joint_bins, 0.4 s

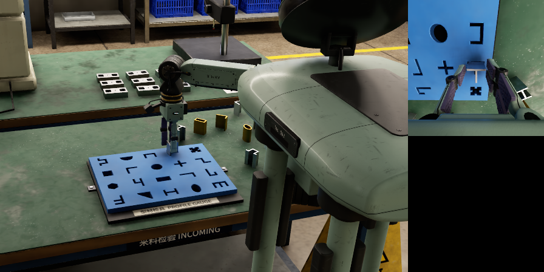R joints 29 103 -91 87 -77 90 -34, 773 143 49, 0 0 -100, 100 2 0, 44. Torso joints 618. Base. Camera -737 597 851, 84 -31 -44, -33 -94 4

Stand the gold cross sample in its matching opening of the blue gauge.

145 135 137 132 135 136 118 87 128 128 128 128
